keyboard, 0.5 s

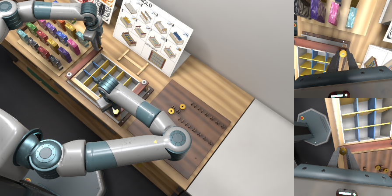R -143 1264 497, 0 100 0, 83 0 55, 27. L -253 1264 863, -1 100 0, 33 0 95, 27. Camera 1379, 0 91 41, 100 0 0

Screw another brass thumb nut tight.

R> d1 s2 q2 x11 L> q2 x11
